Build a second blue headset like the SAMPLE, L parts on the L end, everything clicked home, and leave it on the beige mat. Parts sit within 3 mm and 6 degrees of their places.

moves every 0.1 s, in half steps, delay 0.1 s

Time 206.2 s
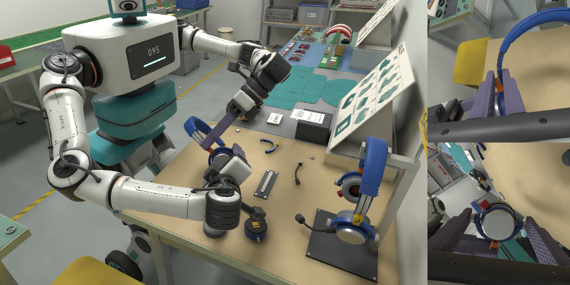C534 R504617402504533594433571478095e430592359 L491607405433571478517544588014e532575493

R496498504502498500500 L506506500502498498500
R500500500500500500510 L500500500500500500500
R500500500
hold
hold
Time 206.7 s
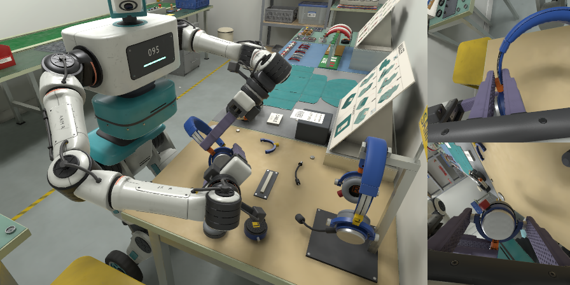C534 R504617402504533594433571478096e430592359 L491608405433571478517544588014e532575493

hold
hold
R500500496 L498502502500500498500
R498490470 L492516508496504484500
R498480444 L488532514492510468500
R497476438 L486540516492516454500e506472506
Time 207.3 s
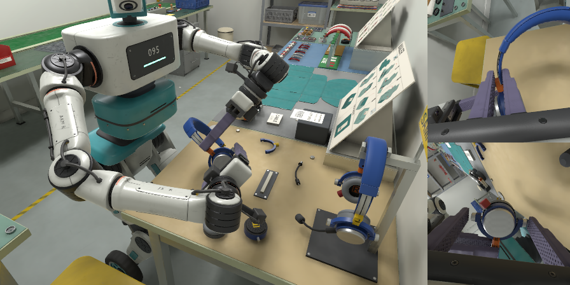C534 R504616400504533594433571478105e430591359 L490609406436574478521544587014e533575494

R498480448 L486542516492518446500e502456494
R498490470 L486542514494520442500e496452486
R500498490 L488540516496522442500e488458472
L490542516500524442500e478458460
L488546514504524444500
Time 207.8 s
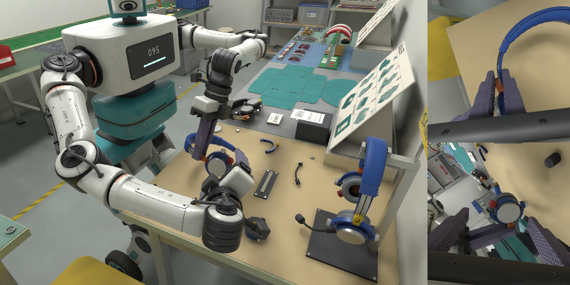C534 R504612388504533594433571478105e435586360 L486622410481596480559528576014e531563490

L490560512504518456500
L492568510504512470500
L496560506502506486500
L498542502
L500520502
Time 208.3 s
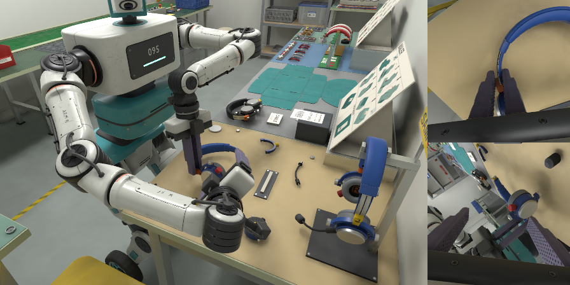C534 R504612388504533594433571478105e435586360 L484637413509598483573505568014e526562482

hold
L500500500
hold
hold
hold
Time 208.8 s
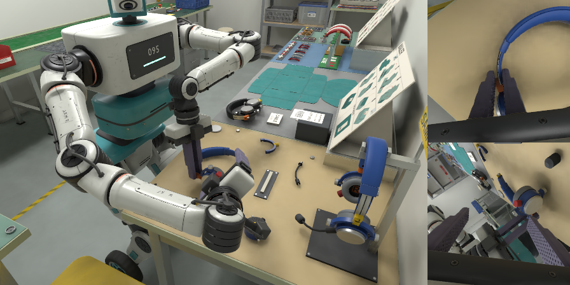C534 R504612388504533594433571478105e435586360 L484640413508598483573506568014e526564482

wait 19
L500500500500502500513
hold
hold
hold
hold
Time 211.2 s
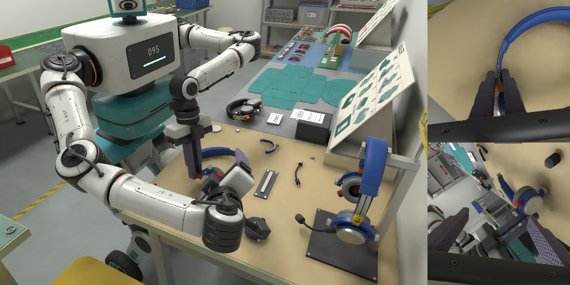C534 R504612388504533594433571478105e435586360 L484640413508598483574506567027e526564482

hold
L500486502
L502456508
R502502500492500500460 L518436514500488502500
R508506498476500500460 L546436520498466506497
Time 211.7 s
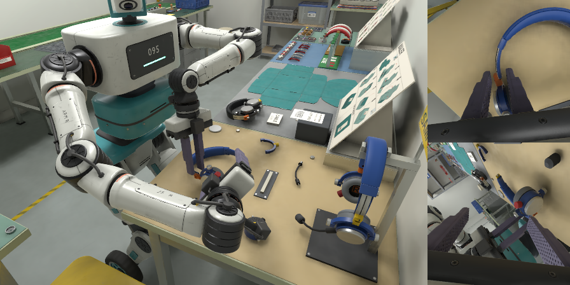C534 R504613388504534594433570477105e435586360 L485633414508598483573506568027e526561483

R512508494458500502460 L566448519496450510500
R512510492446500504500 L572466517494442514500
R512510492440502504500 L572482513494440514500
R512510492438502503460 L568490511496440512500
R512510490436502503465 L564494509496440512500
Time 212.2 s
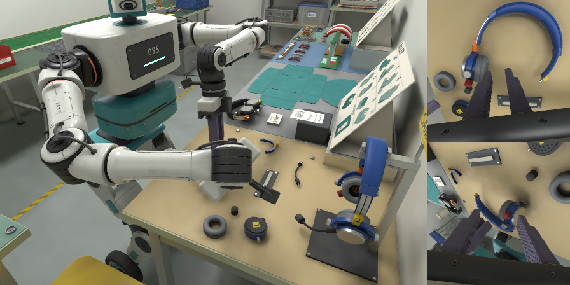C534 R507615387502576565431548446065e433575356 L505623419506598482524516596024e535557498

R512508490438502505500 L560496508496440512500
R512508492438502503500 L560498506496440514500
R512508490440502502500 L560500506496442514500
R512506490446502502500 L558500506496442512500
R512506492458502502500 L558502504496440512500
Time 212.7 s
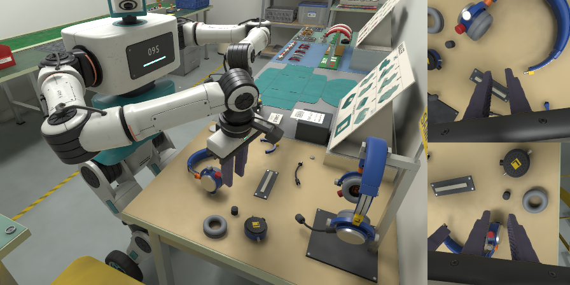C534 R510617384501599517429512431031e437566357 L520622421503598481472519594024e537559505

R508504494472500500500 L558504502498440514500
R502502498488500500500 L558506500498442514500
L560506498498442514500
R500500500 L562508497498440514500
L566510495498440512500
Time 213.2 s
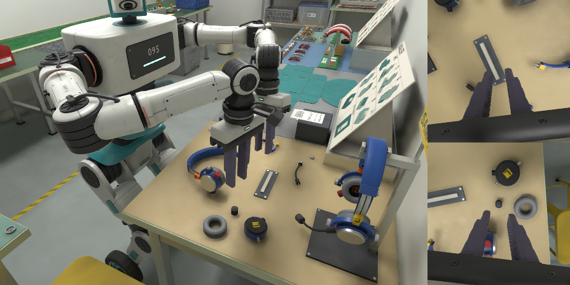C534 R511618383500600500428500431031e441563360 L536623421501598481423513562024e539562509

L570514491498442512500
L574520487498442514500
L578530485498444514500
L570540483498456510500
L548544484500478502500
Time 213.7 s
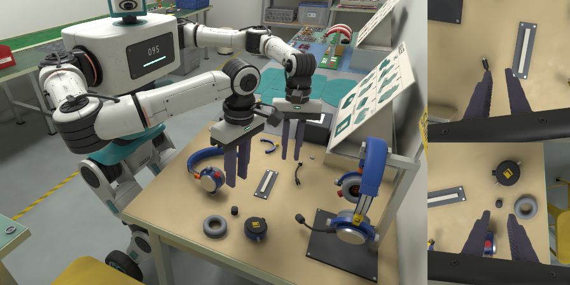C534 R512618383500600500428500430031e441563360 L556630418498598480401500512024e538565505

L526538488500494498500
L510518494
hold
L500500500
hold
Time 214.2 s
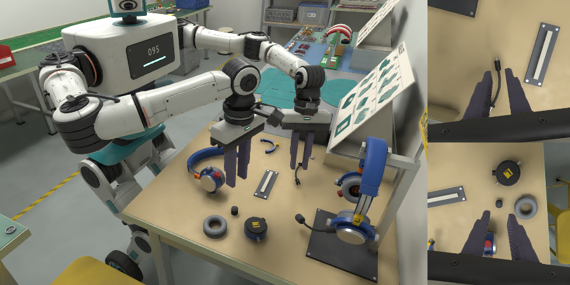C534 R512618383500600500428500430031e441563360 L561636416499598479400500506024e536569501

hold
hold
R498502500
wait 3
L500528494
L500554488500498502500
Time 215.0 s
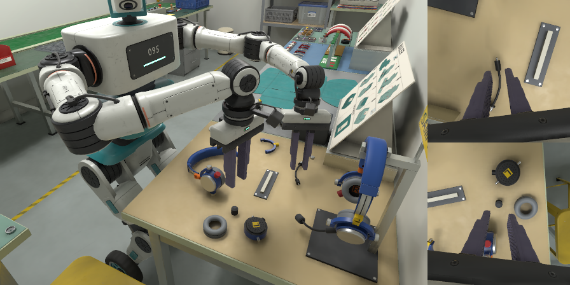C534 R511618383500600500428500430031e441563360 L561636416499598479400500506024e536569501

L500552488
L500534492
L500518498
hold
hold
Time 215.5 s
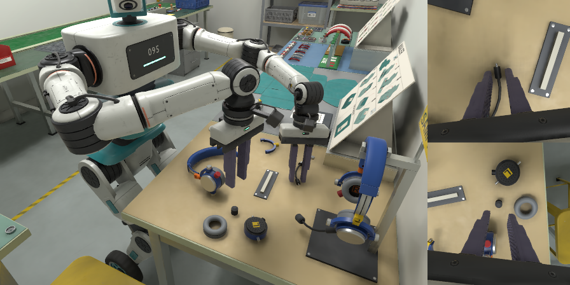C534 R511618383500600500428500430031e441563360 L561646414498598479400499505024e534574497

L500498500500500500476
hold
hold
hold
hold
hold
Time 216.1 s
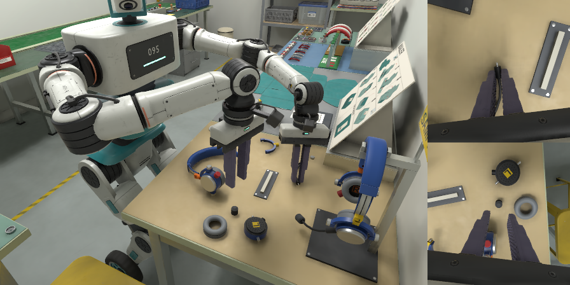C534 R511618383500600500428500430031e441563360 L561646414498598479400499505010e534574497

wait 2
R498534502486500488500 L482478508498510498500
R496568504474500476500 L464458518498522496500
R496576504480500478500 L450458528496540494500
R502564500490500488500 L444470530496558492500
R502540498496500496500 L446480530494564490500
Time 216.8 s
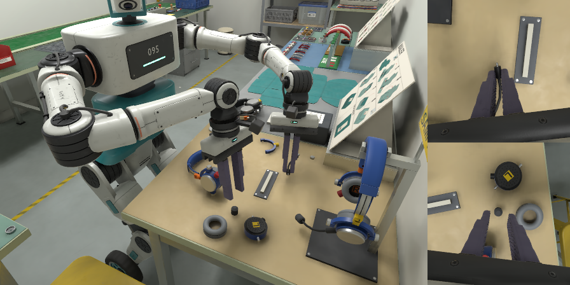C534 R511632384513598486428500431031e436568357 L553639418498597477404505528010e537571506

L448484526494564490500
R500500500 L450486524494566490500
L454488524494566488500
L456490524492564488500
L456490522492564488500
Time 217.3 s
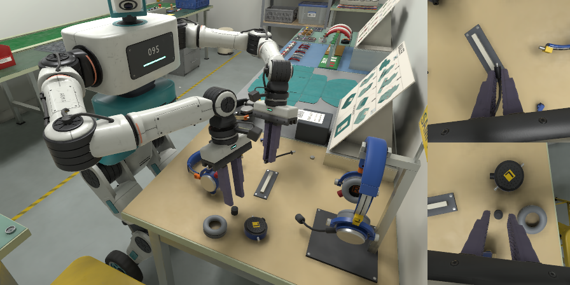C534 R511635383514598485428500430031e436570357 L539635426494596473440518578010e540570518

L456490520492564486500
L458492520490564486500e502496528
L458492522490564486500e502494530
L456490524490562484500
L452490524490562484500
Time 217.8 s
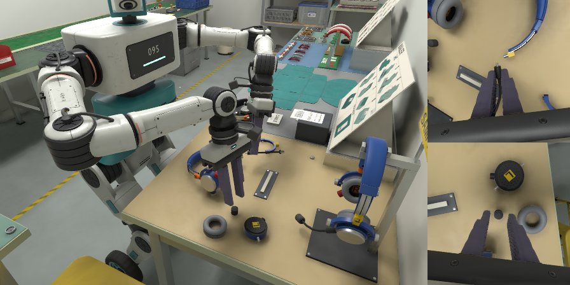C534 R511635383514598485428500430031e436570357 L527632432490595469499531595010e541570526

L452488524488562484500
L448490528488562484500
L444490530488560484500
L448492526490548486500
L456492522494534490500
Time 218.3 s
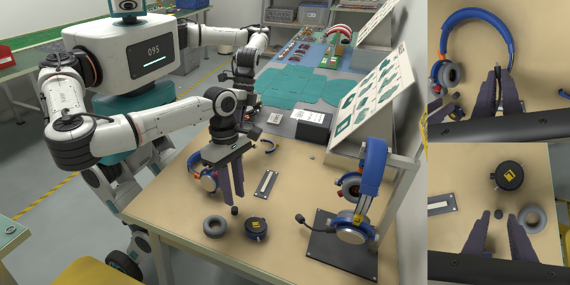C534 R511635383514598485428500430031e436570357 L512629440486593465558536573010e541570536

L474496512498518496500
hold
L500500500500502500500
hold
hold
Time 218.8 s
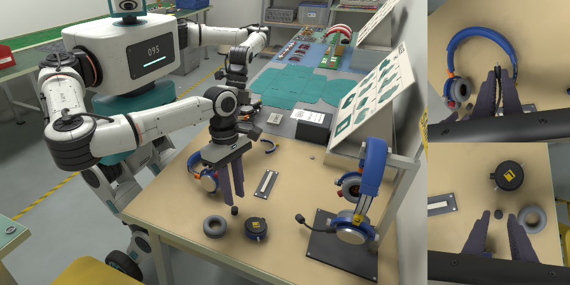C534 R511635383514598485428500430031e436570357 L508628441485592465565536567010e541570537

R504528496
R508554492
R506554492
R504534494498500498500
R502516498
